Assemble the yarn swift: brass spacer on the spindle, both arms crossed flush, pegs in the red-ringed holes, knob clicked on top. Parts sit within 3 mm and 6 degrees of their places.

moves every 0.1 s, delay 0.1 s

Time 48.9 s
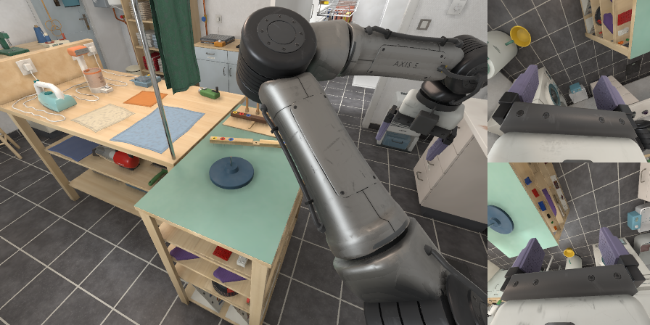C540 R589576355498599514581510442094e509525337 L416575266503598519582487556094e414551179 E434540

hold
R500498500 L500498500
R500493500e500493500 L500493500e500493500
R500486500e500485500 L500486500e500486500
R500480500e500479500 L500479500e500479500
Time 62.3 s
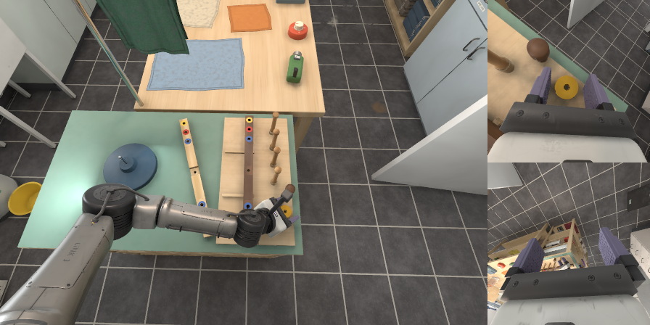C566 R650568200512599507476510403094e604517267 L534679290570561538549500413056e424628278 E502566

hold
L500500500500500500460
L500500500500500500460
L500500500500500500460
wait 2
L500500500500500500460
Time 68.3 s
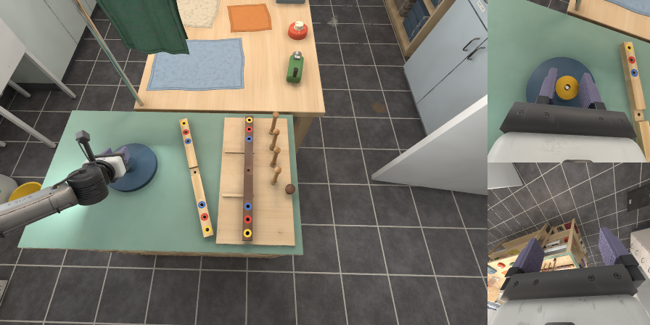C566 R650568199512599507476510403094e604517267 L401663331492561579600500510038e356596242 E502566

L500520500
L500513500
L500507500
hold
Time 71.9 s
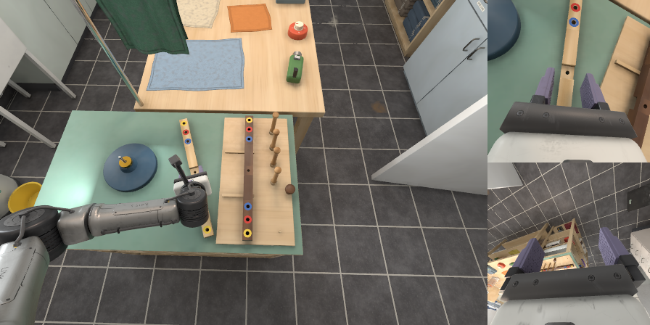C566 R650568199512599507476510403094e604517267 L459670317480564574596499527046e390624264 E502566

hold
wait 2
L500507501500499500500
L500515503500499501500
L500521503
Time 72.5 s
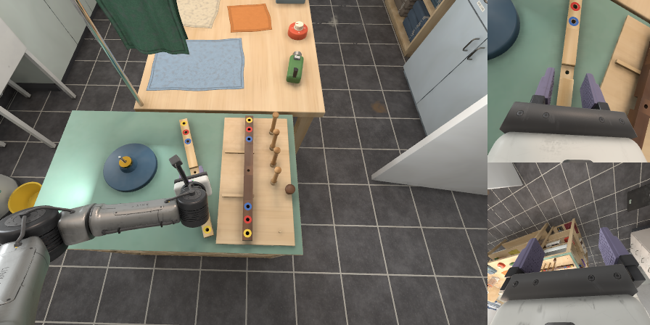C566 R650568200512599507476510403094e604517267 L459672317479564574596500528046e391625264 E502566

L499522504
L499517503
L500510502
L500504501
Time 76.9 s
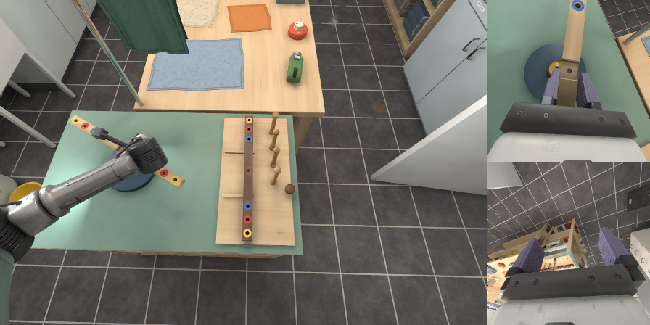C566 R650568200512599507476510403094e604517267 L409655329434564539551500586030e377614260 E502566

L485505492
L489506494
L495507497
L499506500
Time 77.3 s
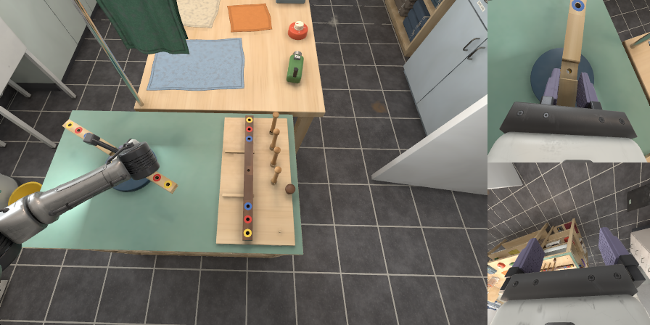C566 R650568200512599507476510403094e604517267 L405658326434564539551500586030e374613257 E502566

L500506500
hold
hold
hold
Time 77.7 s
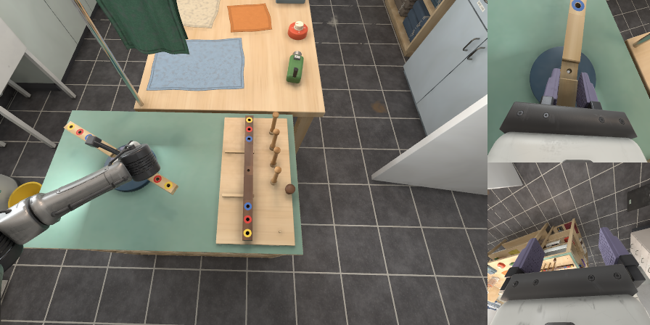C566 R650568199512599507476510403094e604517267 L405659326434564539550500586030e374614256 E502566

L500504500
L500509500
L501515500
L501518500
L500515500
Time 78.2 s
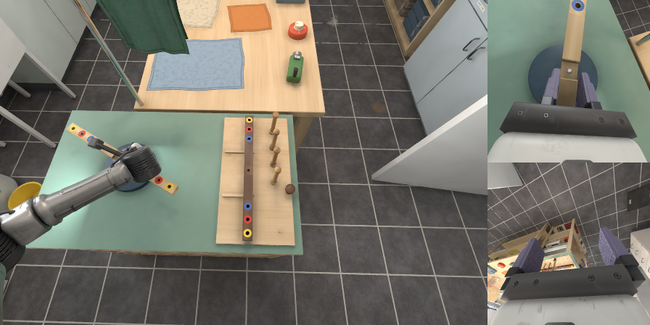C566 R650568200512599507476510403094e604517267 L405664326434564539550500586030e375616256 E502566

L500510500
hold
hold
hold
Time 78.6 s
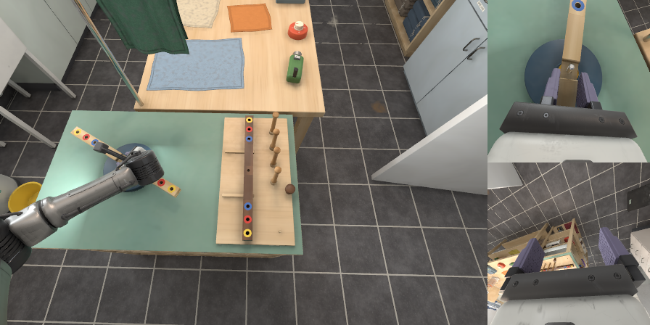C566 R650568200512599507476510403094e604517267 L405668326434564539550500586030e376617256 E502566

L500501500500500500516
hold
hold
hold
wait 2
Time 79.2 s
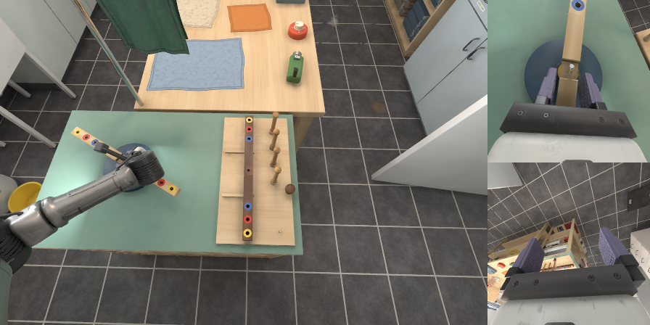C566 R650568200512599507476510403094e604517267 L405668326434564539550500586046e376617256 E502566

hold
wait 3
L504495498e499496503
L508490496
L513484494
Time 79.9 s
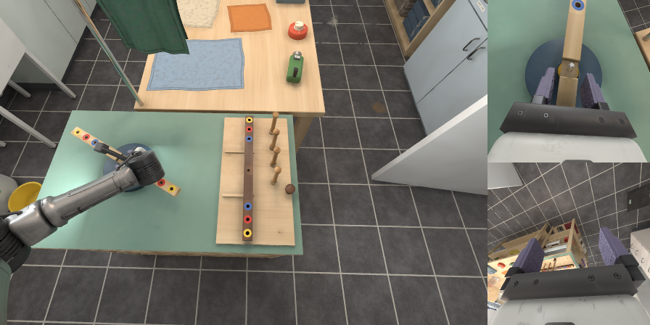C566 R650568200512599507476510403094e604517267 L406666325434564539551500586046e376616257 E502566

L518482494500501500500
L527485500500505500500
L536491508500509500500
L545496516500513500500
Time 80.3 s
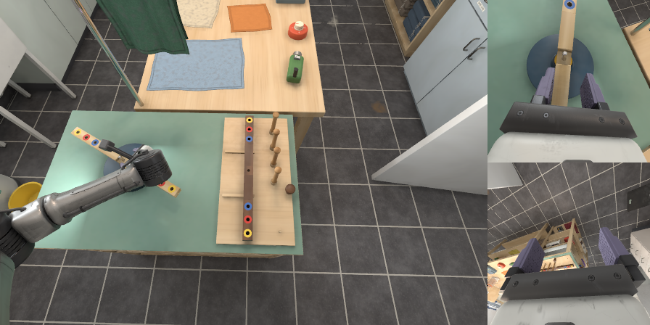C566 R650568200512599507476510403094e604517267 L417660325437564543556500583046e379617260 E502566

L550499522500516500500
L553501524500517500500
L554501523500517500500
L556502518500518500500
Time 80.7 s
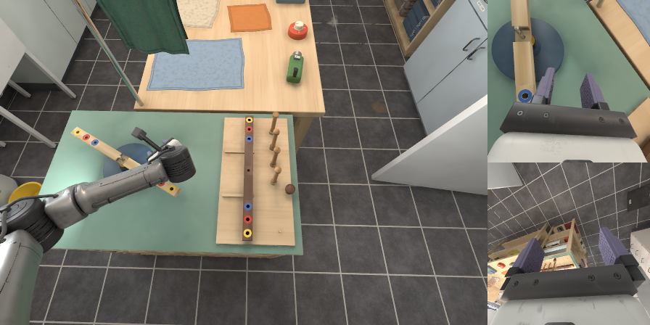C566 R650568200512599507476510403094e604517267 L439660335448564557574500567046e391620269 E502566

L557502512500519500500
L557502504500519500500
L556501497500519500500
L555501488500520499500
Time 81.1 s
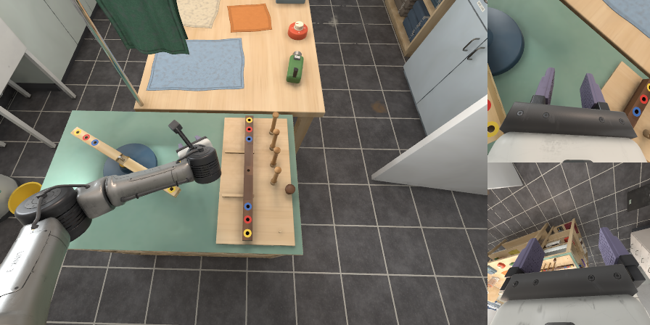C566 R650568200512599507476510403094e604517267 L463661337465564568589501545046e403622275 E502566

L554501481500519499500
L551501474500518500500
L550501470500518500500
L547502468500518500500
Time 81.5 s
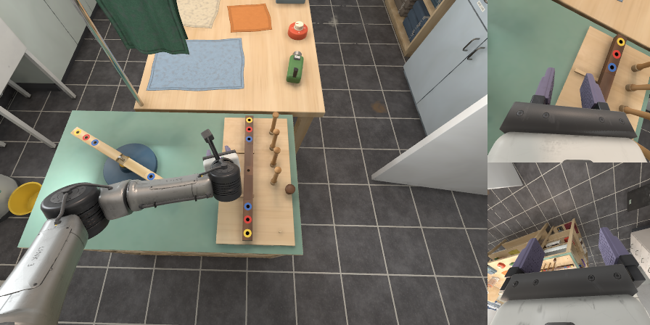C566 R650568199512599507476510403094e604517267 L485661327485564575598500519046e411624277 E502566

L545503469500517500500
L539506473500513500500e519505502
L530509480500510499500
L518509490
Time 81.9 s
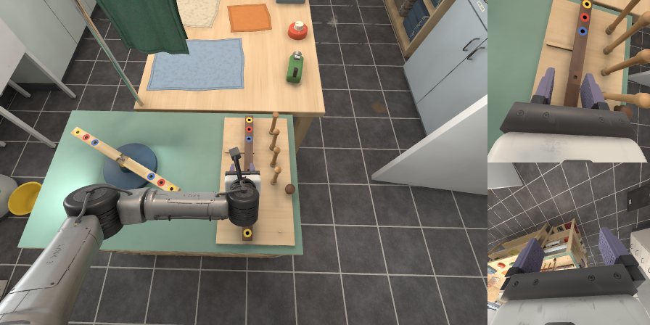C566 R650568200512599507476510403094e604517267 L501663316501564577600500499046e419627277 E502566

L507508496499502500500
L503504500
hold
L500500500
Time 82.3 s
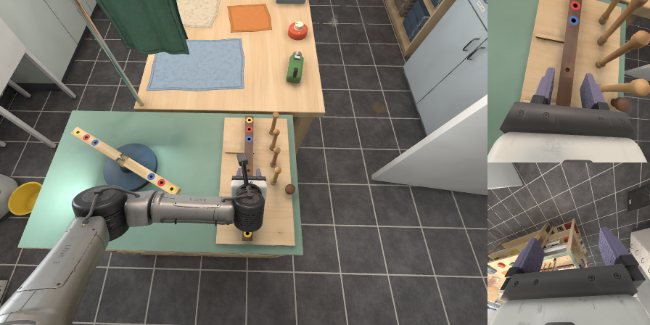C566 R650568200512599507476510403094e604517267 L503665315502565576600500497046e421628277 E502566

hold
hold
L500507501
L499515502
L499522502
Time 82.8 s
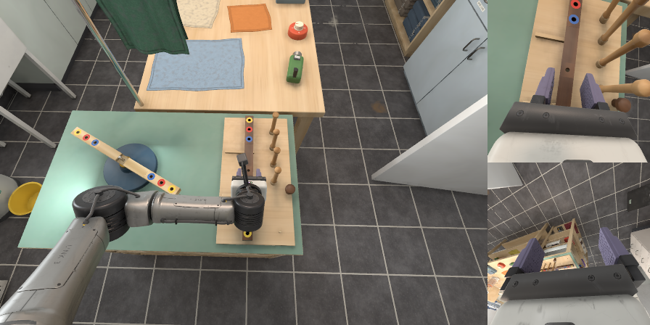C566 R650568199512599507476510403094e604517267 L503668315502565576600500497046e421629276 E502566

L500523502501500500500
L500518502
L500511501
hold
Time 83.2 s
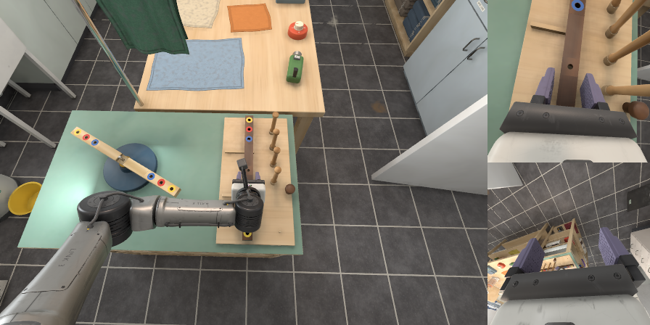C566 R650568200512599507476510403094e604517267 L503676316502564577600500497046e422631274 E502566

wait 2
L500500501500500500460
L500500501500500500460
L500500500500500500460
hold
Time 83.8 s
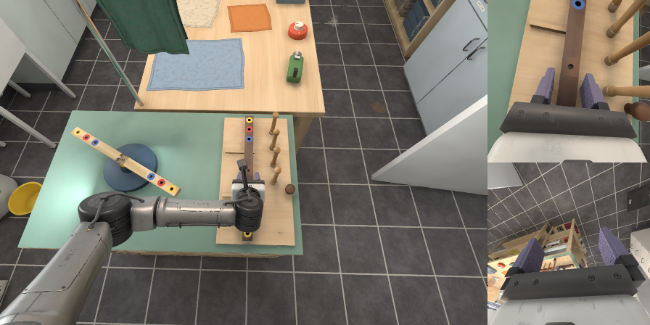C566 R650568200512599507476510403094e604517267 L503676316502564577600500497046e422631274 E502566

L500500500500500500460
L500500500500500500466
hold
hold
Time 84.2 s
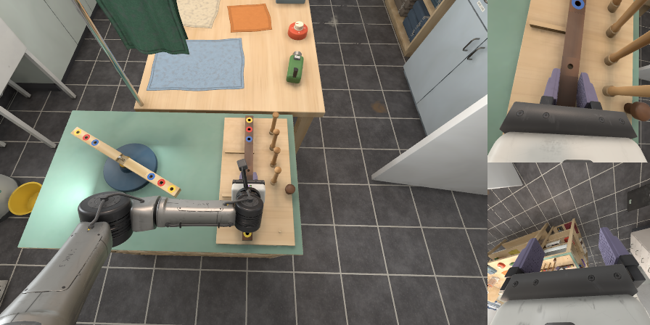C566 R650568200512599507476510403094e604517267 L503676316502564577600500497030e422631274 E502566

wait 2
L499492500
L498483500
L493470501500501500500
L486464501500502500500
L470471501500504500500
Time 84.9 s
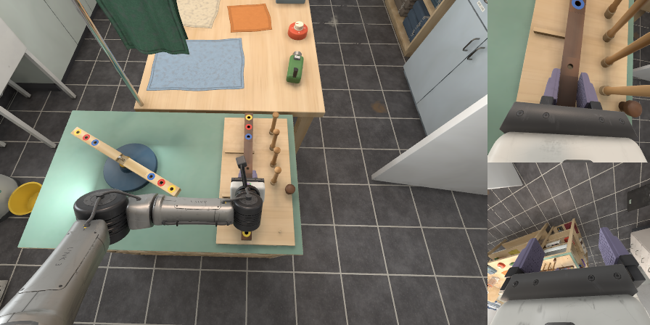C566 R650568199512599507476510403094e604517267 L501667316503564576600500496030e417627277 E502566

L455482502501506500500
L446490502501508500500
L446493502500508500500
L447494501500507500500
